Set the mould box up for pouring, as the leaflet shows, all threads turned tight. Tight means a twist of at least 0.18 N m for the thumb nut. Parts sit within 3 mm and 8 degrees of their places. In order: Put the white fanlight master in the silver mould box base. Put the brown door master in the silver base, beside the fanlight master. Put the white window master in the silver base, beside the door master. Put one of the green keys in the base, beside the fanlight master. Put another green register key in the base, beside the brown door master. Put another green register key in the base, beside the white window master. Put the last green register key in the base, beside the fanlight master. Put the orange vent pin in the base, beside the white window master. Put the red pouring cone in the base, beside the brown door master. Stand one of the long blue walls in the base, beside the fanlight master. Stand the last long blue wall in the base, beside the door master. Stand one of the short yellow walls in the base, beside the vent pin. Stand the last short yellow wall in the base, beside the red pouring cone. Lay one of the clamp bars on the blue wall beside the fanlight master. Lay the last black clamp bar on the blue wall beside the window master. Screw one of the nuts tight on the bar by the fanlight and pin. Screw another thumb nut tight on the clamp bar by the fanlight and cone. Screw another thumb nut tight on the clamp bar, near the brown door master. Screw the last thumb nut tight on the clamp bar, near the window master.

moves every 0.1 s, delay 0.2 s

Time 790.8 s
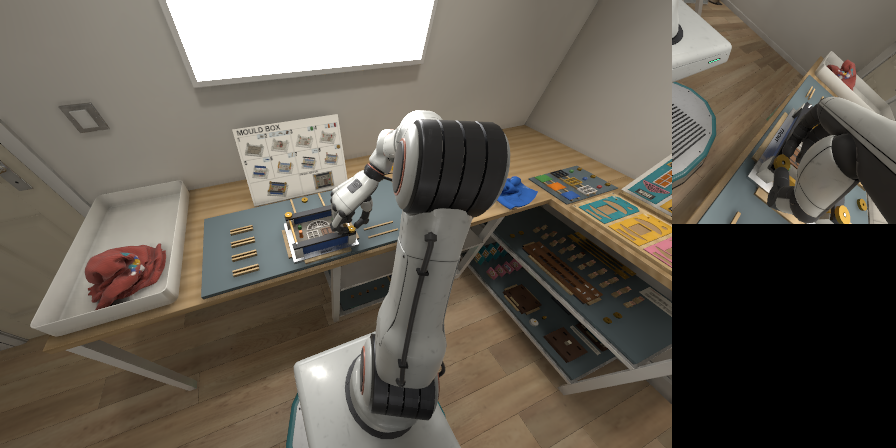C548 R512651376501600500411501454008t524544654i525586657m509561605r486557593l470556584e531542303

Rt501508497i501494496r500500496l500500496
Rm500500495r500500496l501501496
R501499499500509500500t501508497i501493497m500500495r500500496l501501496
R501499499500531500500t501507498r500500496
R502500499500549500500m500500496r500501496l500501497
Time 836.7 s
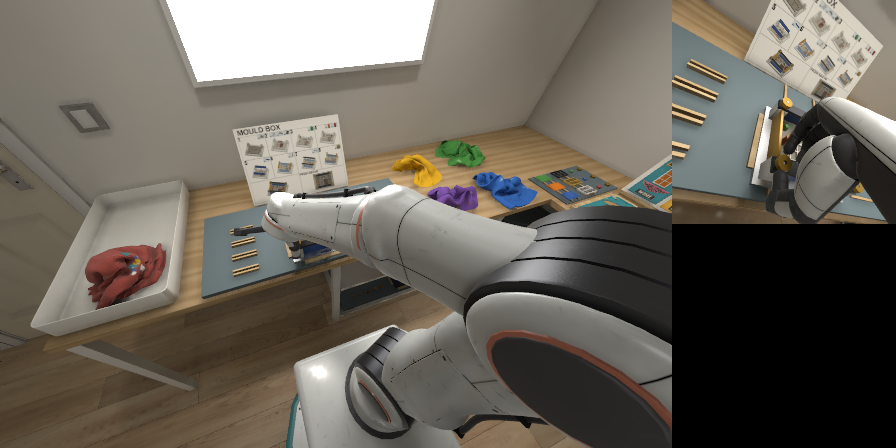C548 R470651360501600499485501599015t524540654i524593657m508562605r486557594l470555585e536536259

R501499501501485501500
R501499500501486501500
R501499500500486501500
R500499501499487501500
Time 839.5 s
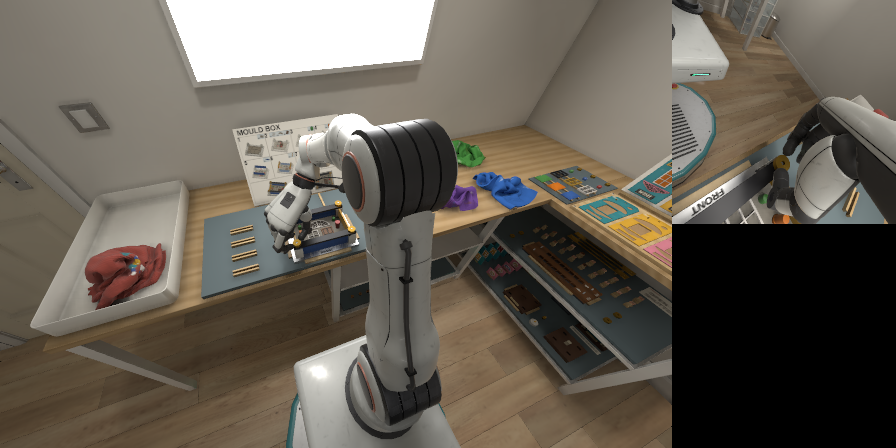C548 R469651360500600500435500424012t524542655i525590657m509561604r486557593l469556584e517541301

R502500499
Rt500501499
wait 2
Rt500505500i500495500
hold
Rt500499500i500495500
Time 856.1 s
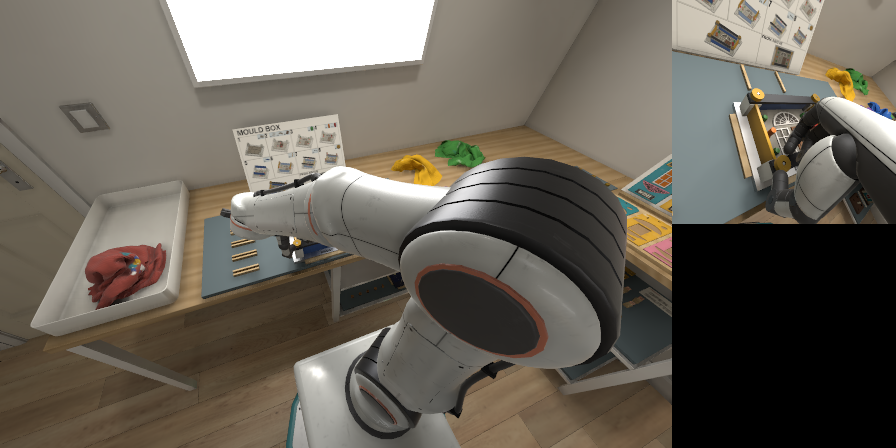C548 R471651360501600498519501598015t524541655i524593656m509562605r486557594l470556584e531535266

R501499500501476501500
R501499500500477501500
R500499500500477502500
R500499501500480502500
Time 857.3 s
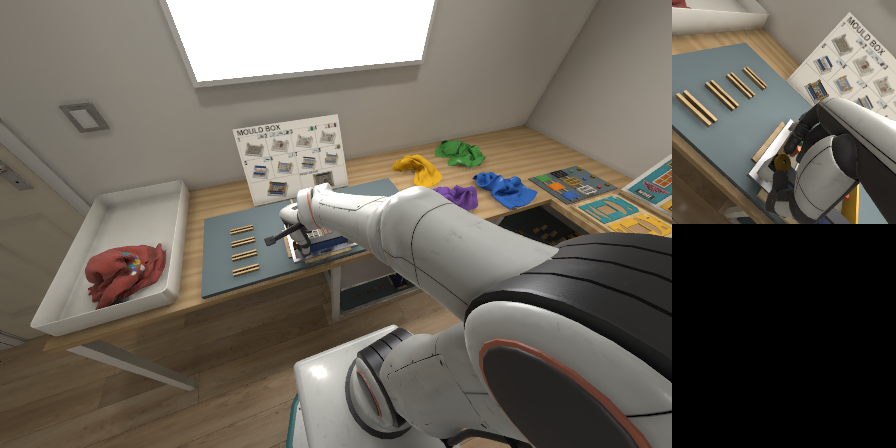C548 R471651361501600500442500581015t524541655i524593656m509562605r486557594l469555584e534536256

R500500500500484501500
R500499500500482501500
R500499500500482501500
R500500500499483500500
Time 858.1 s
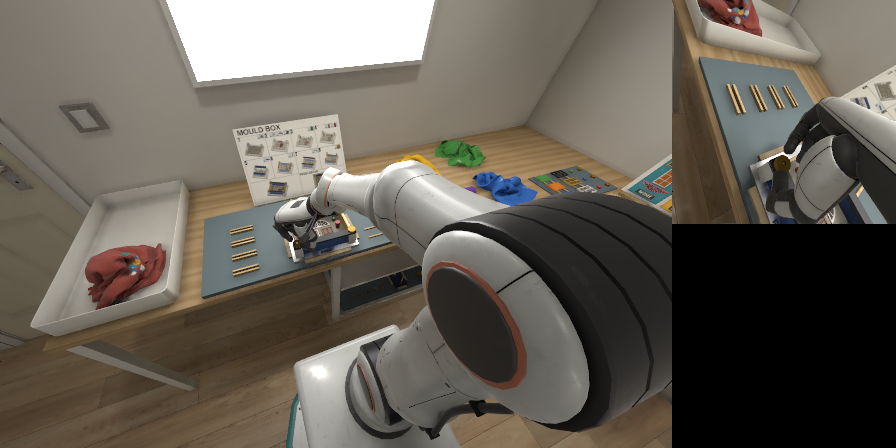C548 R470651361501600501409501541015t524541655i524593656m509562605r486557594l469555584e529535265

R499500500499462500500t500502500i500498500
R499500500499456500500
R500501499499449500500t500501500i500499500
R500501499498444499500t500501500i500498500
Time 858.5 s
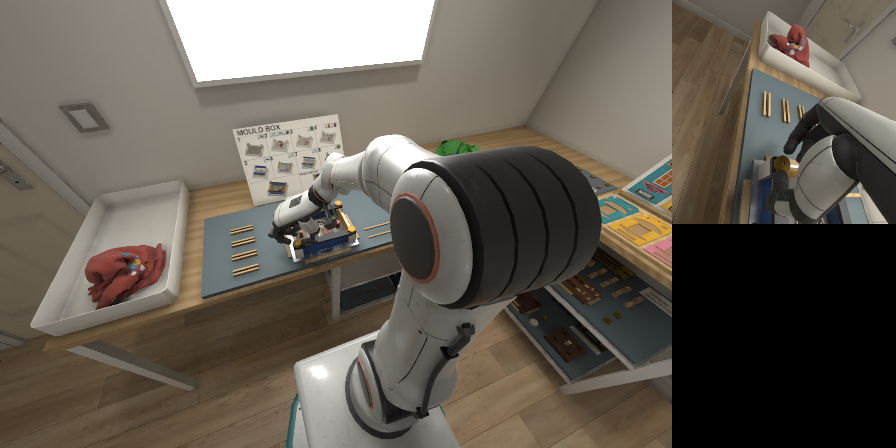C548 R469651361501600502400501490013t524542654i524592656m509562605r486557594l469555584e524536282

R500501499498445499500t500499500i500499500
R500501499498462499500t500501499i500498499
R501501499498484499500t500501500i500499500
R501500499t500501500
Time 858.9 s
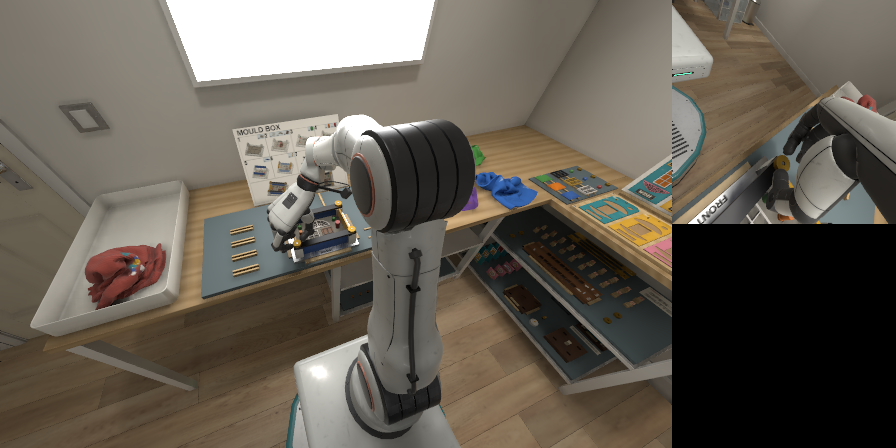C548 R469651360499600502433501426013t524542654i525591656m509562605r486557594l469555584e518541300

hold
Rt500501500i500498500
Rt500504500i501495500
hold
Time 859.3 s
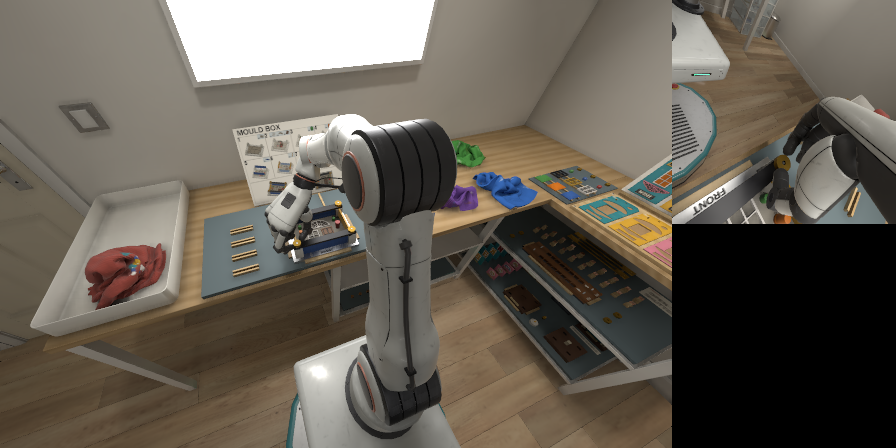C548 R469651360500600500435500424011t525543654i525590657m509562605r486557594l469555584e517542302

Rt500499500i501495500
Rt500499500i500499500
Rt500503499i500497498m500500498r500500498l501501499
Rt501507498i501495497m500499495r500500496l501501496
Rt501508497i501494496r500500496
R501499500500502500500t501508497i501493497m500500495r500500496l501501496
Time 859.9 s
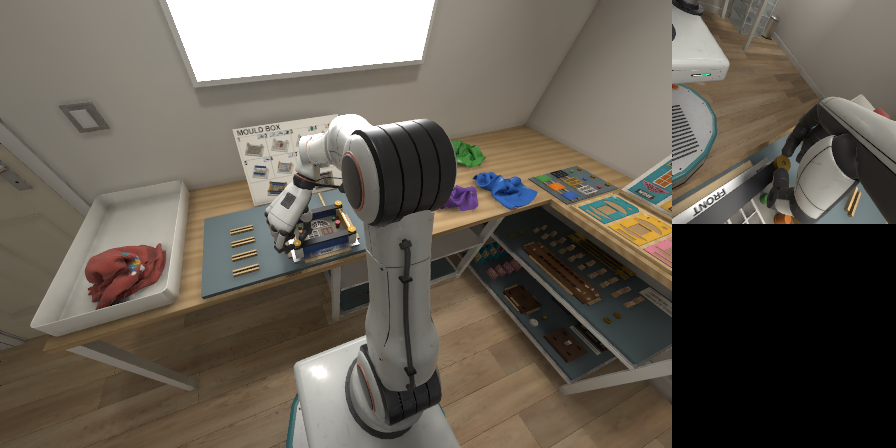C548 R469651360500600500435500424008t524545654i525586657m509562604r486557593l470556584e517542302

R501499500500520500500m500500495r500500496l501501497
R501499500500543499500r500500496l501501497
R502499500500554500500t500506498m500500496r500501496l500501497
R502499500501556501500m500500496r500501496l500501497
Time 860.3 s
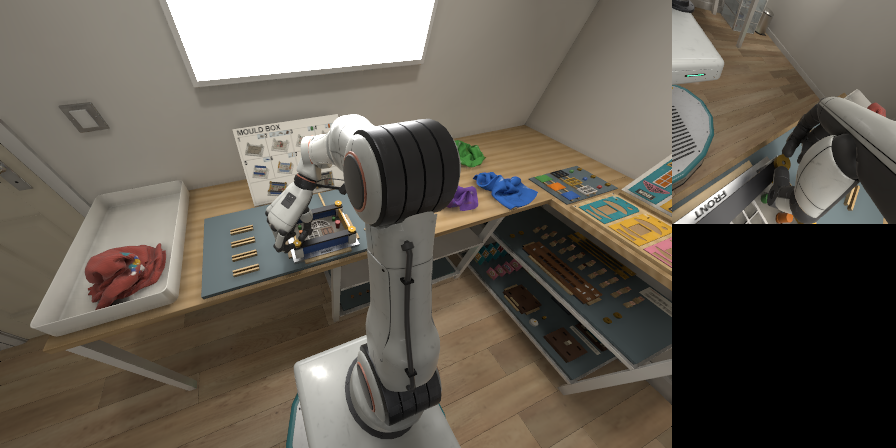C548 R469651360501600500421501439006t525546654i525586656m509562597r486557587l470557578e520539295

R502499500502551501500
R502499499502544500500m500501496r499501496l500501497
R502499499502540500500
R502499499502533500500
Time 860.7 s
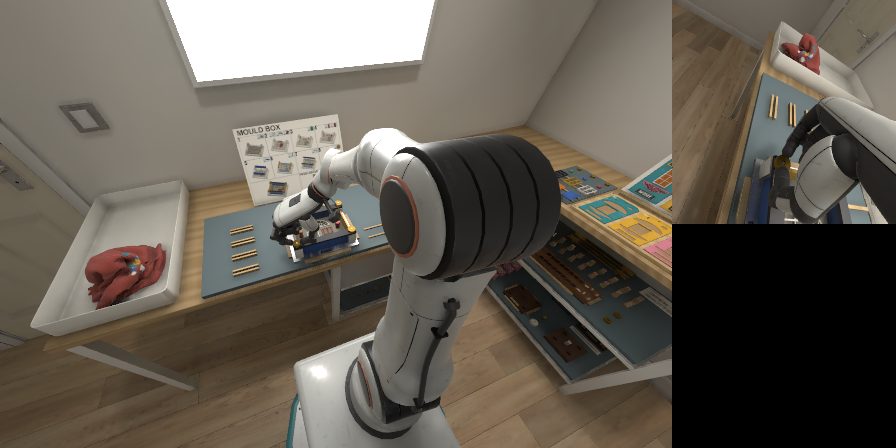C548 R470651361501600498402502520006t524546654i525586656m509562592r486558583l470558575e526535275

R501499499502524500500m500502498r500502498l500501499
R501499499502519500500
R501499499501517500500
R501499499501517500500
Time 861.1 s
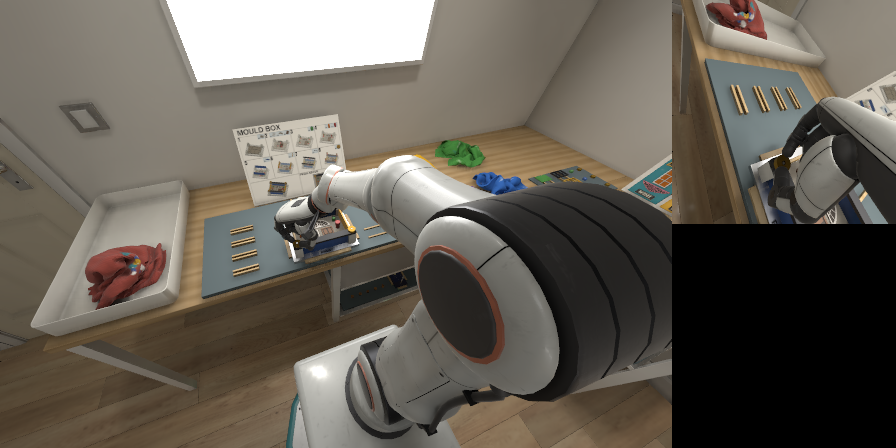C548 R470651361501600499416501555007t524546654i525586656m509564590r486559580l469560573e530535263

R501499499501517500500
R501499499501517499500
R501500499500516499500
R501500499500514500500
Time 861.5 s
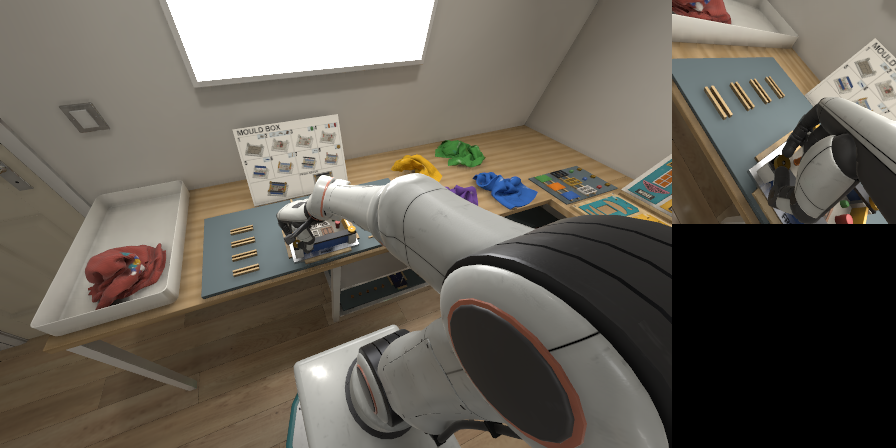C548 R470651361500600499436500577007t524546654i525586657m509564589r486560580l469560572e533536258

R501500499500513500500
R501500499500513499500
R501500499501513499500
R501500499501513499500
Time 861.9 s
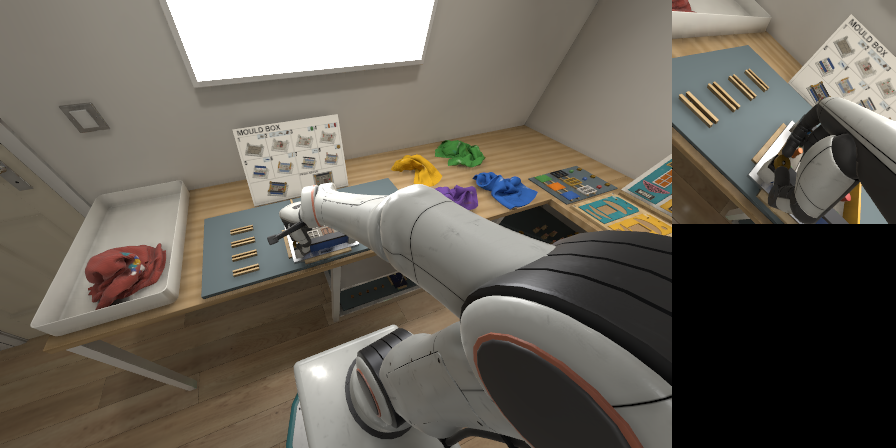C548 R470651361499600499451500587008t524546654i525586657m509564589r486560580l469560572e535536256

R501500499500513499500
R501499499500514499500
R501500499500516499500
R501500499500520499500
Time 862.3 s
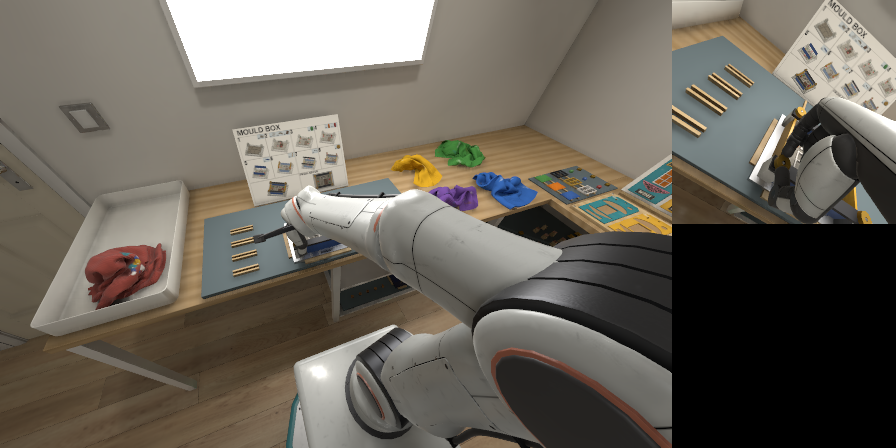C548 R470651360499600499471500596007t524546654i525586657m509564589r486560580l469560572e536536256

R501500499500523499500
R501500499501524499500
R501499499501524499500
R501500499500531499500
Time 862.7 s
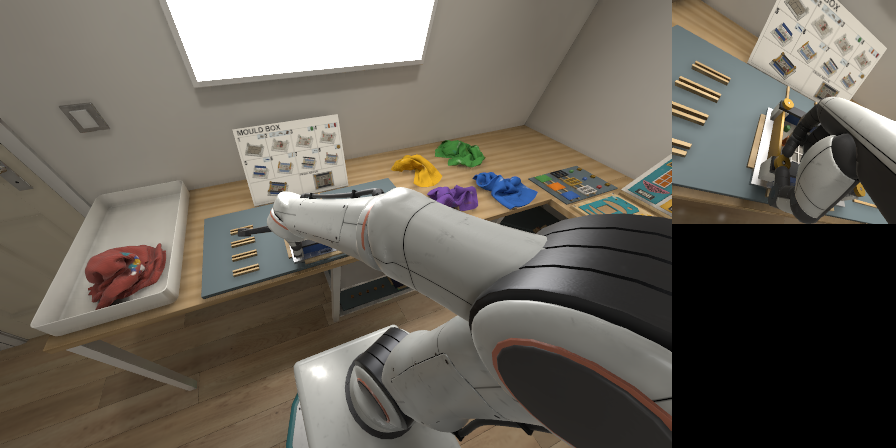C548 R470651360499600499499501600007t524547654i525586657m509564589r486560580l469560572e535536261

R501500499499541499500
R500500499499548499500t502507498i502492497r499501499
R500500498499554499500
R500501498499557499500
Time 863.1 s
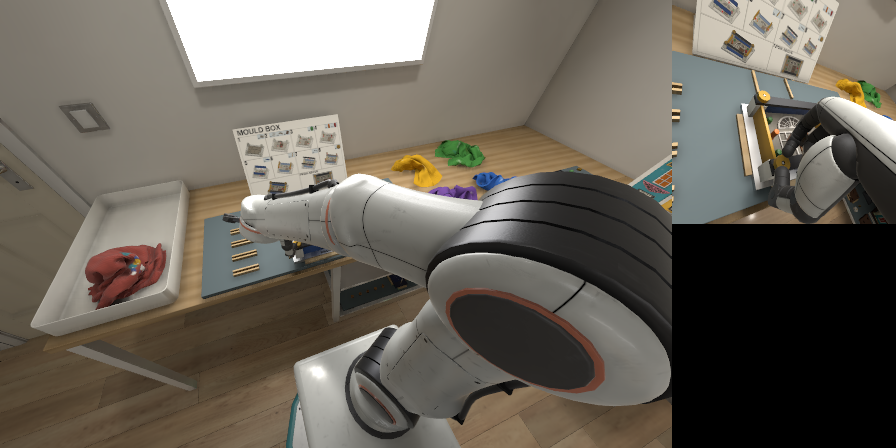C548 R471651360499600500549501587007t524546654i525586657m509564589r486560580l469560572e525535272

R499501499499558499500
R499501499499557499500
R499501500498559499500
R499501500498558500500
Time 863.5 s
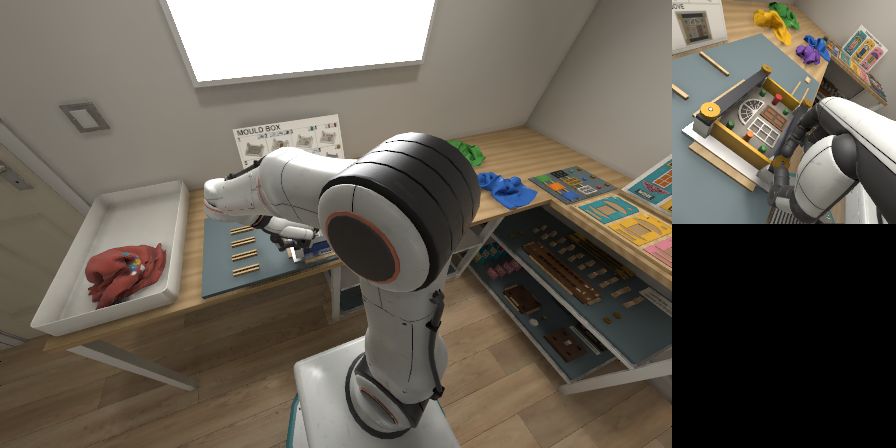C548 R471650359499600502598501521007t525546655i526585657m509564589r485561579l469560572e507539288

R499502500498559500500
R499502501499559501500
R500502501499559501500
R500501501499557502500t500504499i500495498
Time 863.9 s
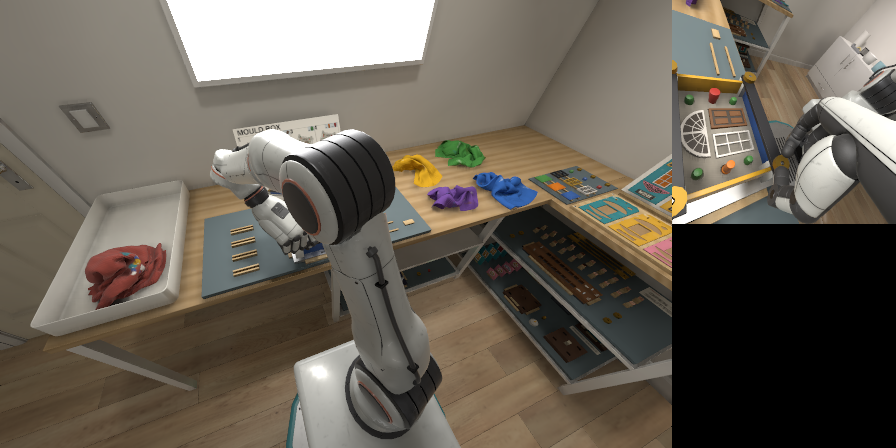C548 R470650359501600501579500438007t525546654i526585657m509564589r485561579l469560572e501546304

R501501501499557502500t500501500i500499500
R501501501499540502500t500499500i500501500
R501501500499495502500t500498500i500502500
R502501498500458502500t501497500i500502500
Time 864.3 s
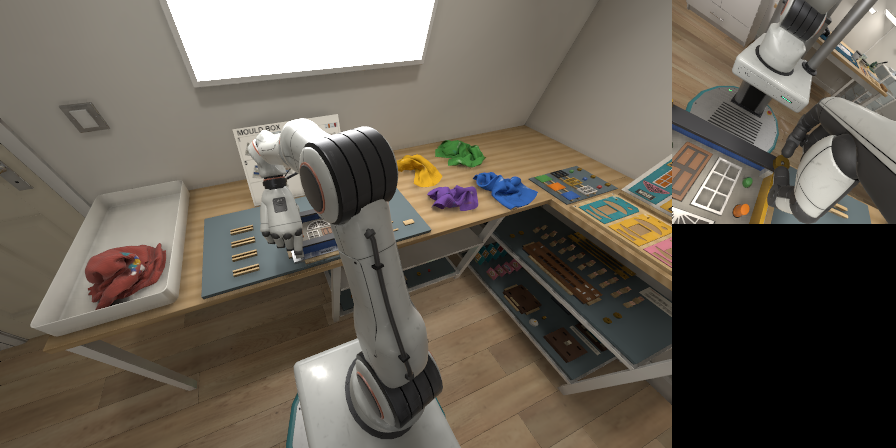C548 R469651360502600501506500400008t524546654i526586657m509564589r485561579l469560572e507547309

R501501497500443501500t501497500i500503500
R501499498499440500500t500495501i499506500m500499505r500499502l501498503
R501499498499441499500t499495501m500498510r500499505l500498504
R502499498500441499500t499497500i499503499m500497511r501496507l501497508
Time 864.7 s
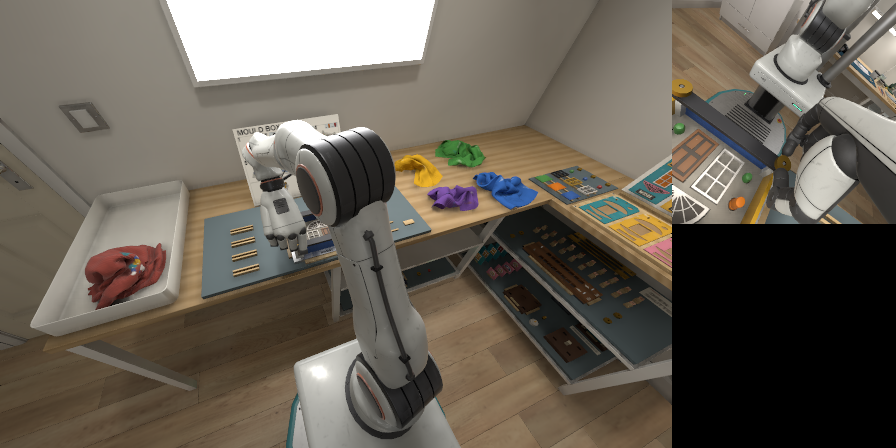C548 R470651359500600501560501420013t525543654i526589657m509564589r485561579l469560572e501546304

R503499499500442499500t500501500m500499509r500498509l500499504
R502498500500440499500i500499500m500500506r500500506
R502498500500441499500r500500506l500500502
R502498500500441500500m500500502r500500503
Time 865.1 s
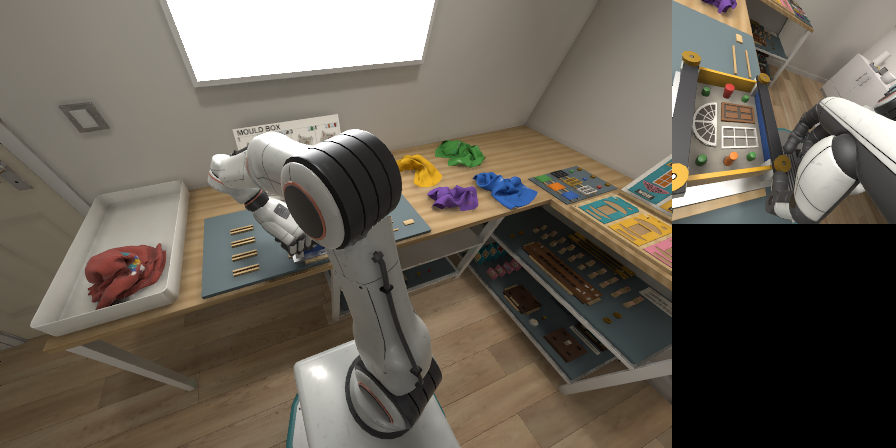C548 R471651359500600500600500495016t524540655i525593656m509562602r486557589l469557579e505540290

R502499500500441500500r500500503l501500502
R502499500501443500500m500500501l501500502
R502499500501447500500r500500501l501500502
R502498500501451500500
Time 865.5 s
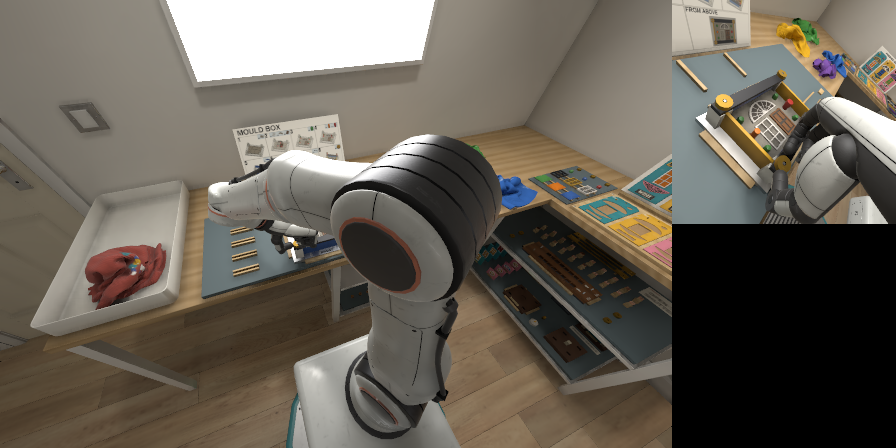C548 R470651360500600499568501573015t525541655i525592657m509562605r486557593l469557581e523535274

R502498500501460500500l500499502
R501498500501471501500
R501499500500475501500
R501500500500476501500
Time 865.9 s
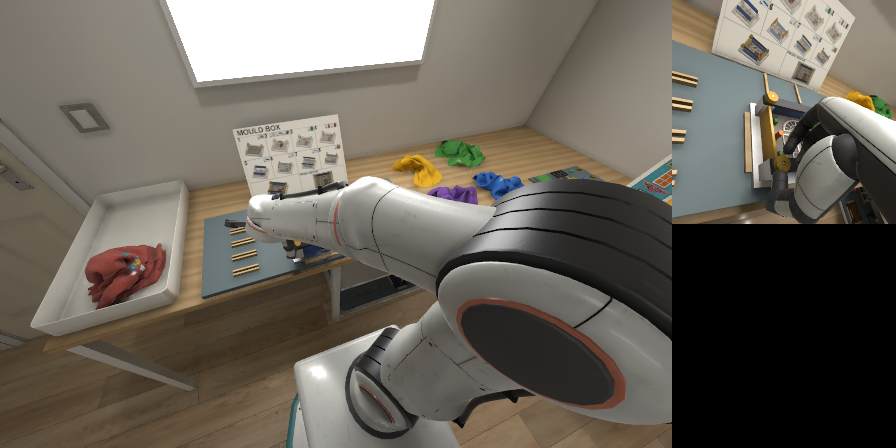C548 R470651360501600499504501600015t525541655i525592657m509562605r486557594l469556584e535535262

R501499501500477501500l501500500
R501499501501481500500
R502499501501484500500
R502500500500486501500
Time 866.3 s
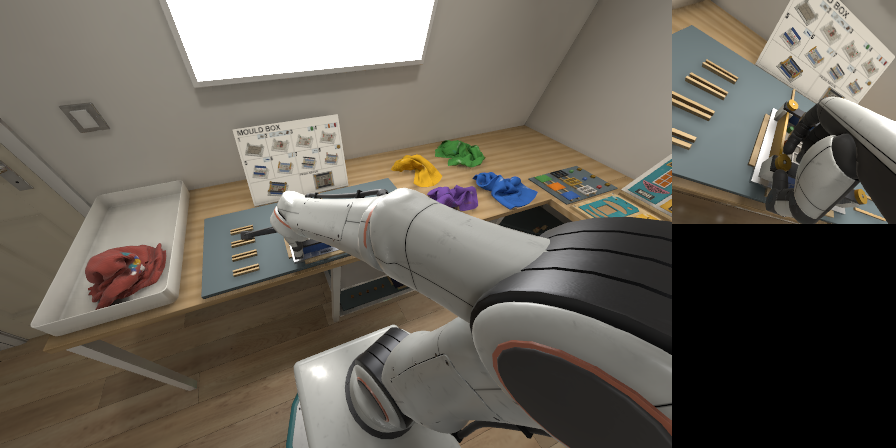C548 R470651360500600499475501597015t525541655i525592657m509562605r486557594l470556584e536536257

R501499501500486501500
R500499501500486500500
R500499501500487500500
R501500501500487501500
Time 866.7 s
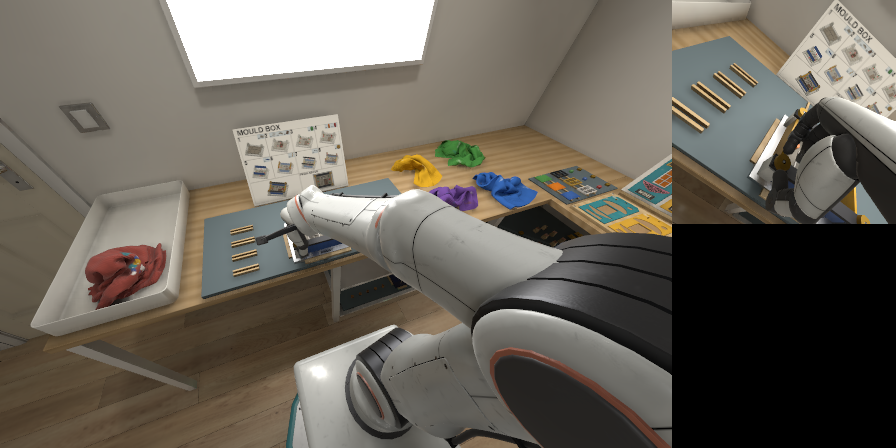C548 R470651360501600500455500589015t525541655i525592657m509562605r486557594l470556584e535536256

R501500500500486501500
R500499500500486501500
R500499500499484501500
R500499501499483500500
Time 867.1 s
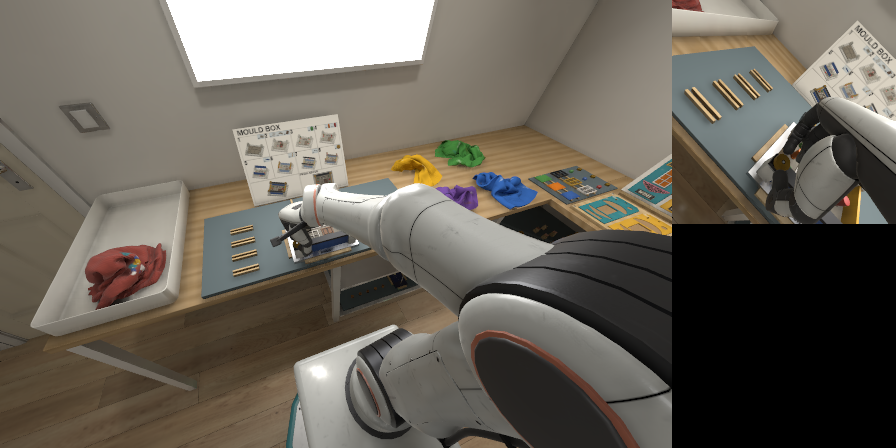C548 R471651361501600501436500577015t525541655i525592657m509562605r486557594l470556584e533536257

R499500501500483500500
R500500500500483501500
R500499500500483501500
R500500500500482500500
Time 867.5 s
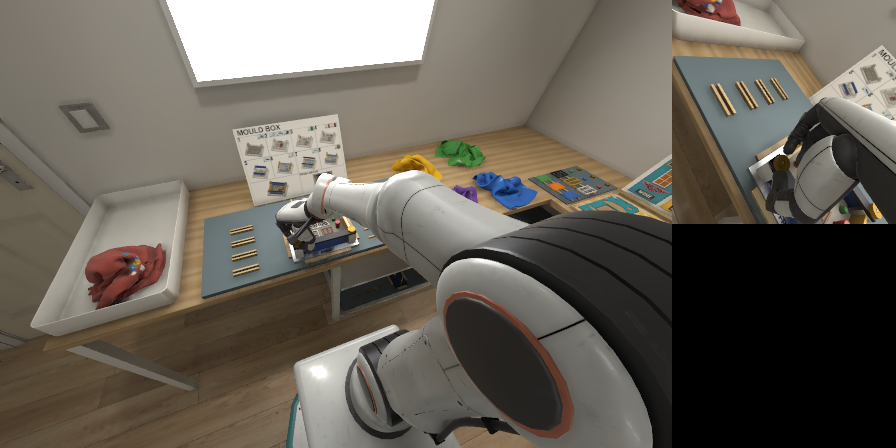C548 R470651361501600500420501560015t525541655i525592657m509562605r486557594l470556584e530535262

R500500500499475500500
R500500500499467500500
R500500501499462500500t500502500i500498500
R500501500499456500500t500502499i500498499
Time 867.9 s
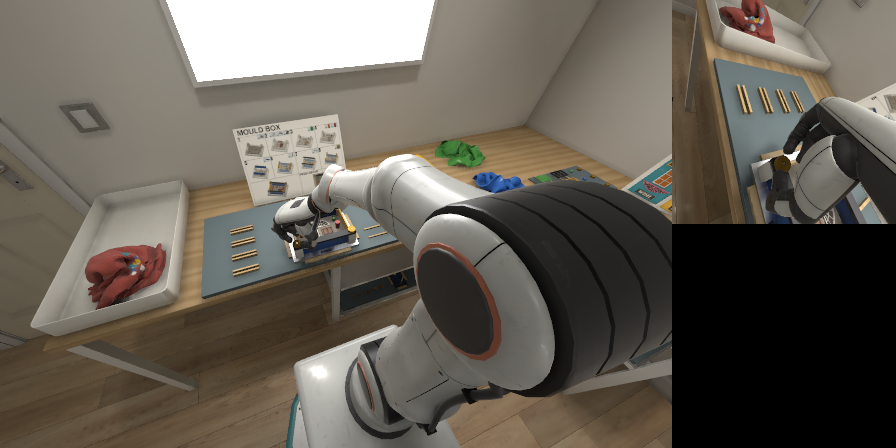C548 R470651361501600501403501524015t525541655i525592657m509562605r486557594l470556584e527535272

R500501499499449500500t500501500i500499500
R500501499498445500500t500501499i500498499
R500501499498444499500t500503499i500496499m500500497r500500497l500500498
R500501499498460499500t499500500i499500500m500500501r500499500l500500501
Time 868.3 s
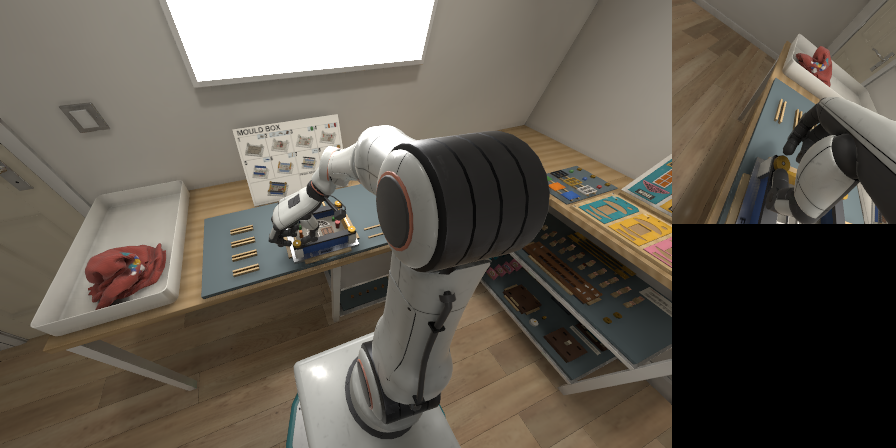C548 R469651360500600502408501462012t525543655i525591656m509562605r486557594l470556584e521538292

R500500499498484498500i500501501r500500501l500500501
R501500499t500499501
R501500500499500499500
hold
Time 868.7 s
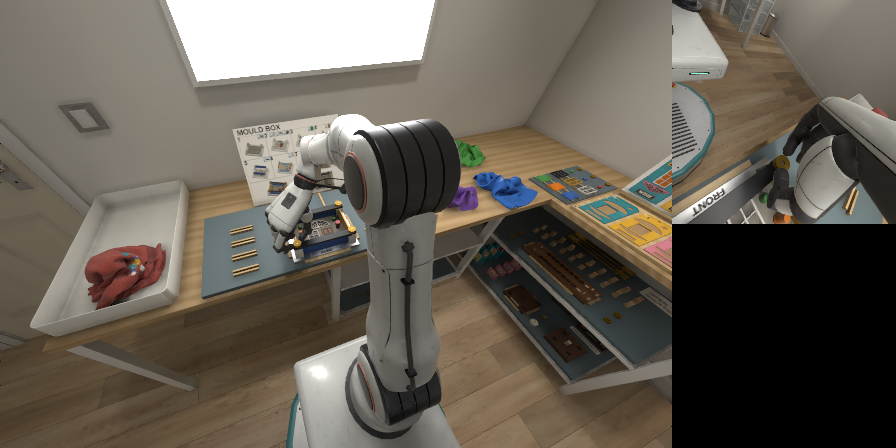C548 R469651360500600501435501424012t524543655i525590657m509561605r486557594l470556585e517541301

Rt500502500i500498500
Rt500506500i500494500
R501499499
Rt500499500i501494500
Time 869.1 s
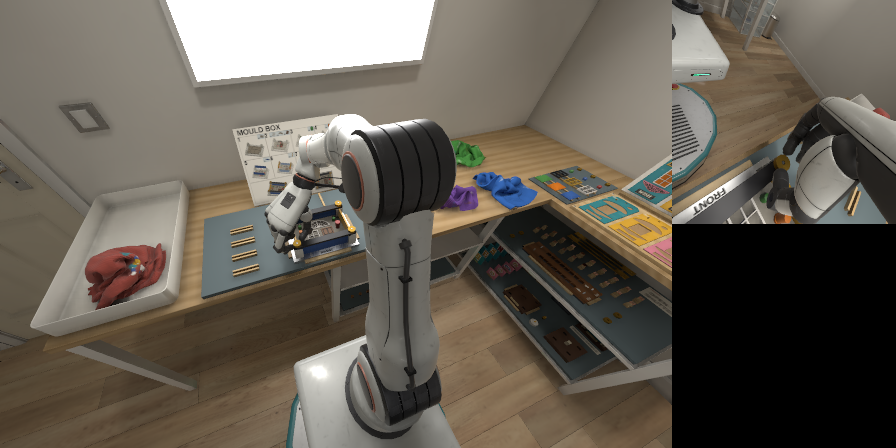C548 R469651360501600500435500424010t524544655i525590657m509562606r486557594l470556585e517542302

Rt501502498i501496498m500500499r500500499l500500499
Rt501509495i502491494m500500496r500500496l500500496
Rt502516493i503486492m500499495l501500496
R502499500500517500500m500500495r500500496l501501496
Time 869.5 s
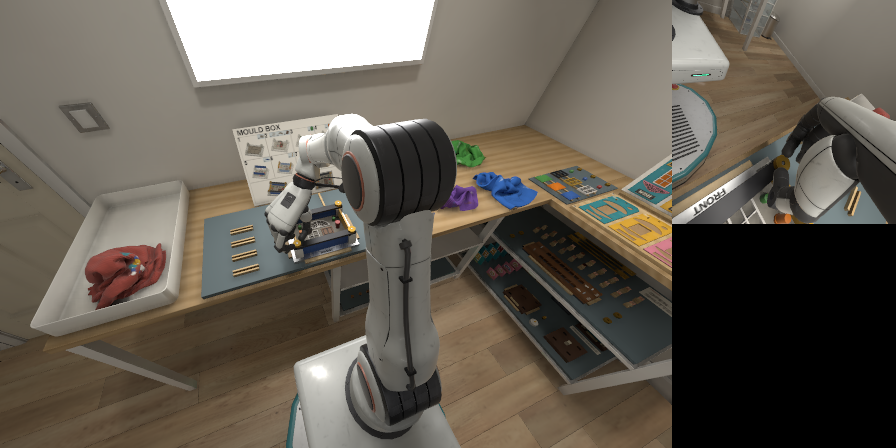C548 R469651360501600500435501424007t524545655i525586657m509562605r486557594l470556584e517542302

R502499500500540500500t502516494i503485493m500500495r500500496l501501496
R503499500501553501500m500500495r500500496
R503499499501556501500m500500496r500501496l501501497
R503499499501552500500m500500496r500501496l500501497
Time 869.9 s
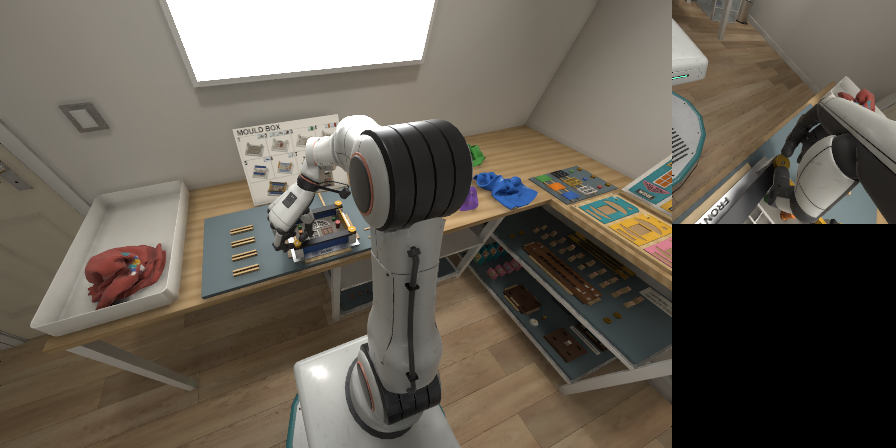C548 R469651361501600499411501454005t525547654i527585657m509562598r486557588l470557579e522538291

R502500498502546500500m500500496r500501496l500501497
R502500498502541500500m500500496r499501496l500501497
R501499498502533501500
R501499498502524500500m500501497r499502498l500501498
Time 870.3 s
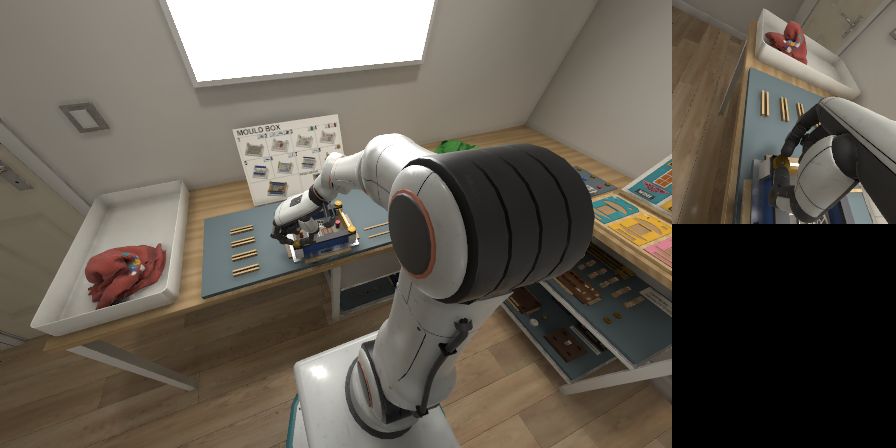C548 R470651361501600499403501526005t524547655i527586657m509561593r486558583l470558575e527535270

R501500498501519500500
R500500499501518500500m500502498r500502498
R501500498500518500500
R501500498500518499500
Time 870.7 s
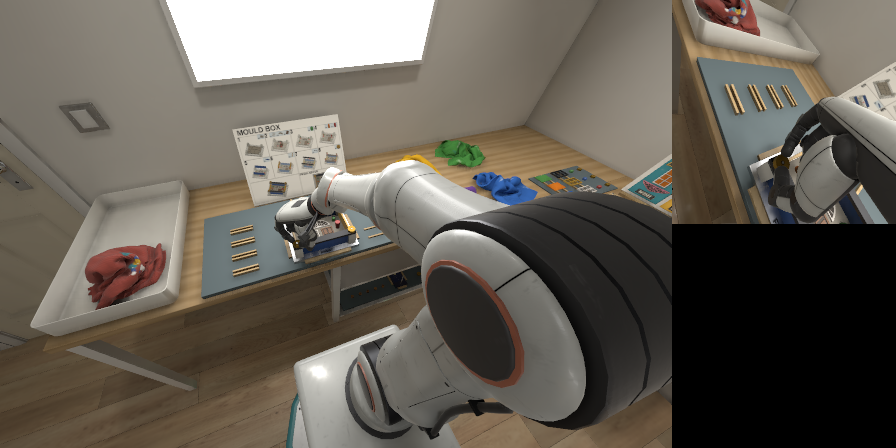C548 R471651361500600500421500561006t524547655i527586657m509563589r486560580l469559573e530535261

R501500499501517499500
R500500498501515499500
R500500498500514500500
R500500499500514500500
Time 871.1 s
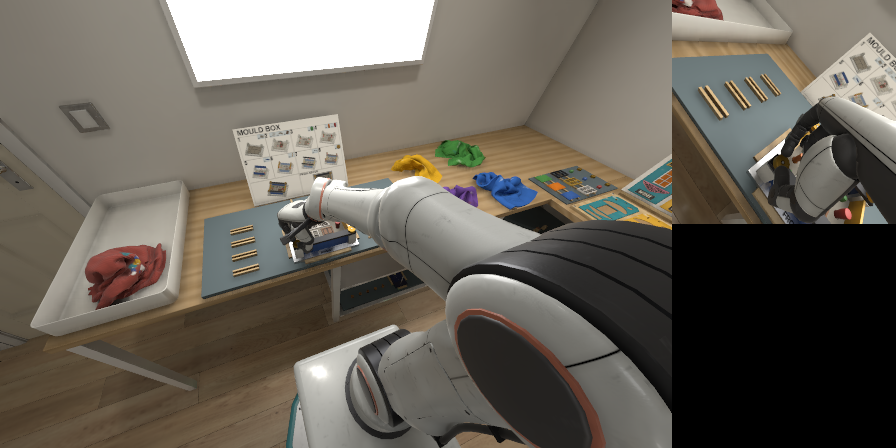C548 R471651361501600500439500579006t524547655i527586657m509564589r486560580l469559572e533536257

R501500499500514499500
R500500499500513499500
R500500499500513500500
R500500499501514500500
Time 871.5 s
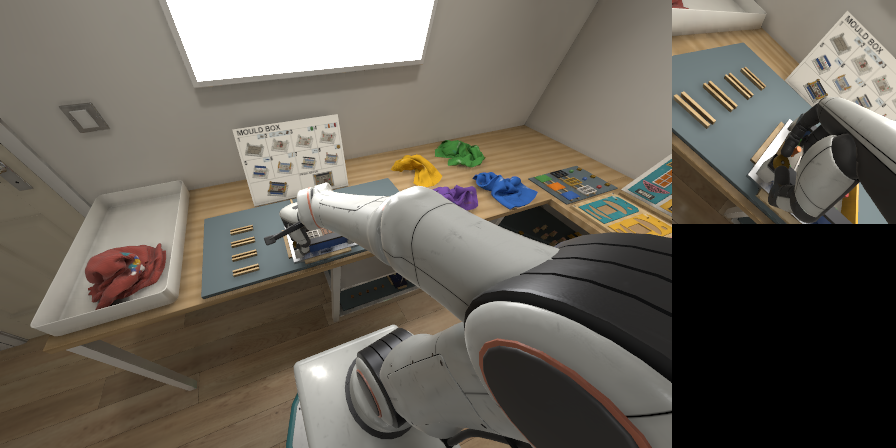C548 R471651361500600500454500589006t524547655i527586657m509564589r486560580l469559572e535536256

R500500499501514499500
R500500499500517499500t504515493
R500500499500520500500
R500500499500522500500
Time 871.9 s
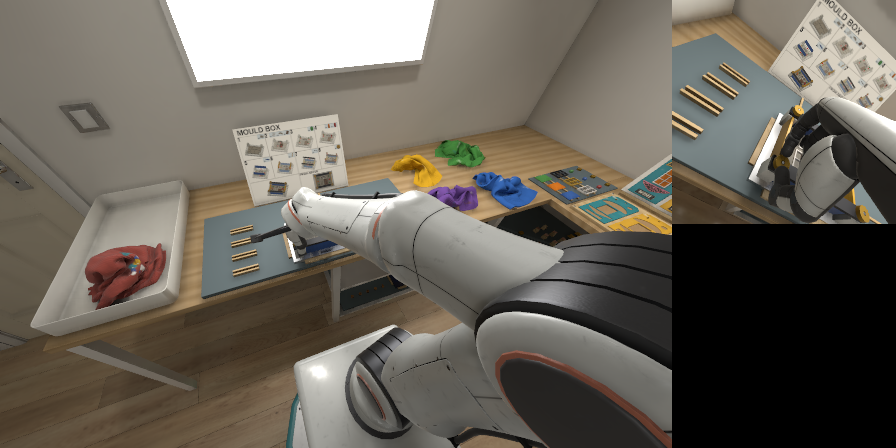C548 R470651360500600500477500597006t524547655i527586657m509564589r486560580l469559572e536536257

R500500499500523499500
R500500499500523499500
R499500499500531499500
R499500499500542499500
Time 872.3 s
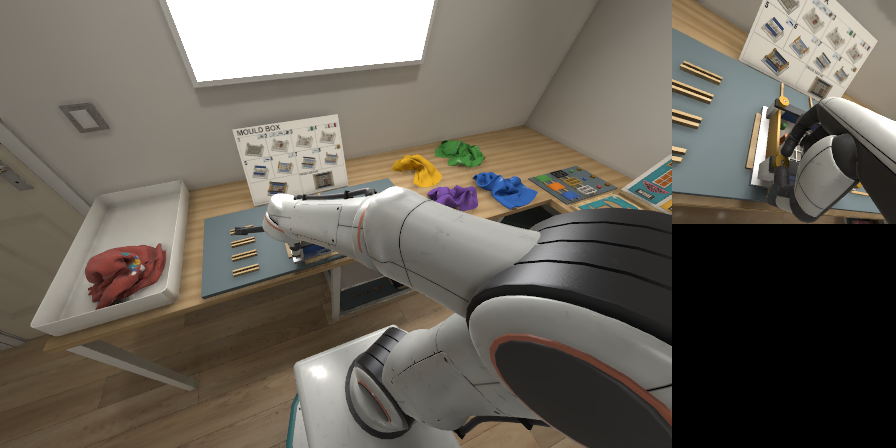C548 R471651360499600500510500599006t525547655i527586657m509564589r486560580l469559572e535535262

R499500499500545499500
R499500499499540499500
R500500500499535499500
R500500500499533499500
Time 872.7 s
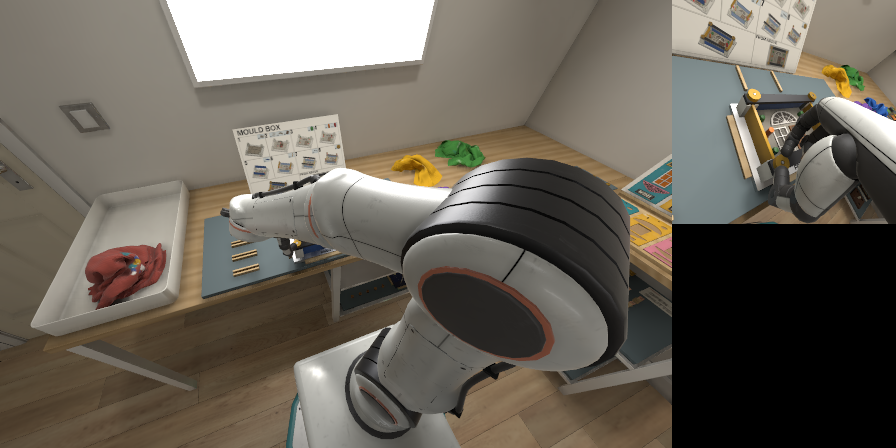C548 R471651359500600500565500576006t524547655i527586658m509564589r486560580l469559572e522535274

R500500499499532500500
R500500499499533500500
R500500499499526499500
R500501500499513499500
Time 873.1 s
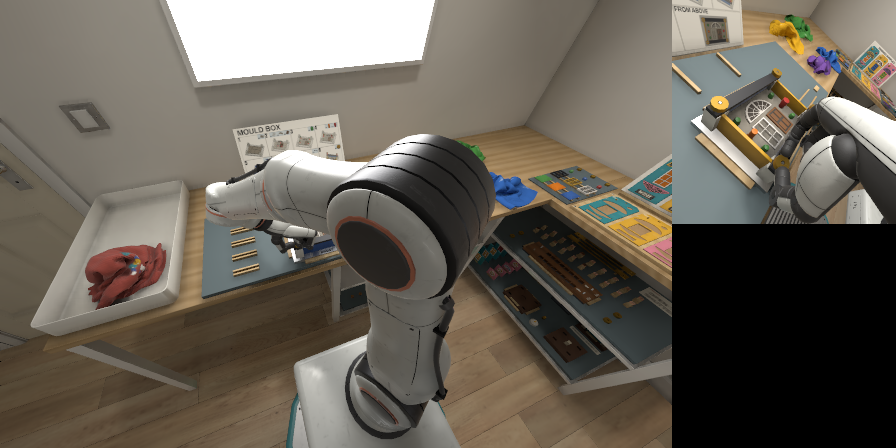C548 R471651359500600500590500543006t522547655i527586657m509564589r486560580l469559572e511537284

Rt508515493i501484491
hold
hold
R501500499500510500500
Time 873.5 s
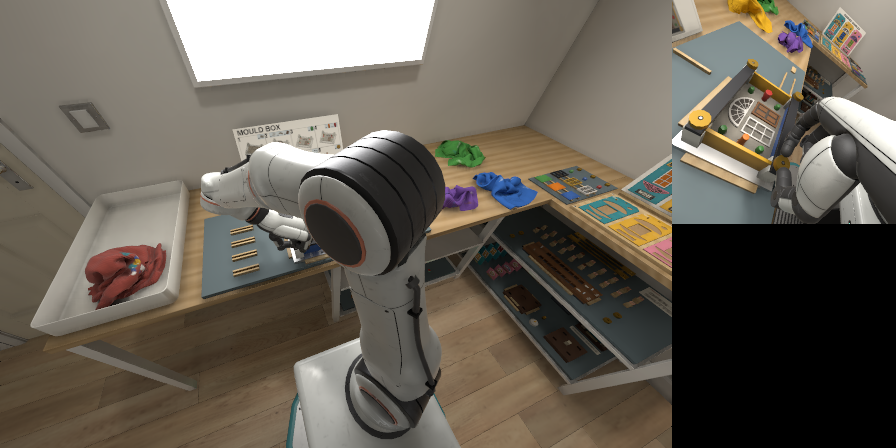C548 R470651359501600500596500527007t521547655i526586657m509564589r486560580l469559572e508538286

R500500499500520500500
R499501500500524500500t508517492i502486493
R499501501500523500500
R500501502500514500500
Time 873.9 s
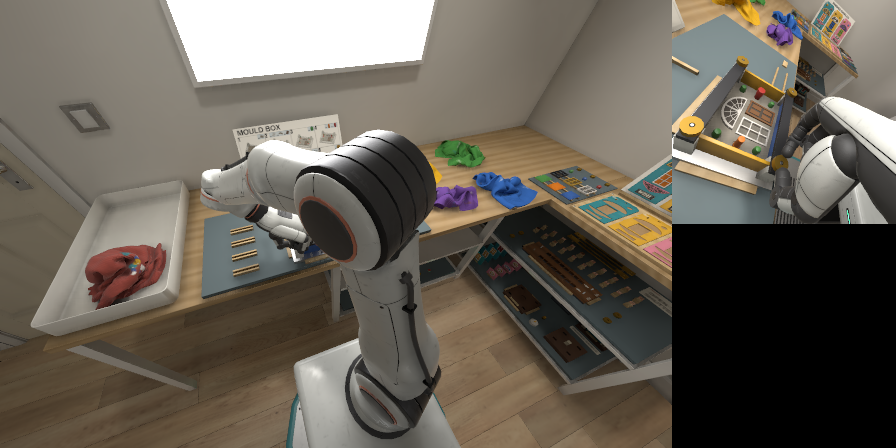C548 R470651359500600500600500509006t522546655i525584656m509564589r486560580l469559572e505540290

Rt509517492i502488495
hold
hold
R500502502500512500500
